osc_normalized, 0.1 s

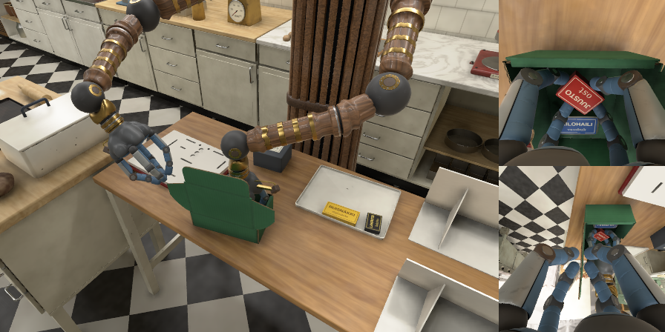R 776 -279 216, -3 61 -79, -74 52 43, 20, tips 0 -20 179, 20 0 179, 0 19 179, -20 0 179. L 678 -66 29, 0 5 -100, 65 76 4, 48, tips 0 33 177, 43 1 179, 0 -35 178, -40 1 179. Base. Camera 1333 276 863, -69 -33 -65, -41 91 -3

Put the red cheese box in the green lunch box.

[0.000, 0.000, 0.000, 0.000, 0.000, 0.000, 0.80, 0.000, 0.000, 0.000, 0.000, 0.000, 0.000, 0.000, 0.000, 0.000, 0.000, 0.000, 0.000, 0.004, 0.002, -0.003, 0.000, 0.000, 0.000, 0.67, 0.000, 0.000, 0.000, 0.000, 0.000, 0.000, 0.000, 0.000, 0.000, 0.000, 0.000, 0.000, 0.000, 0.000, 0.000]
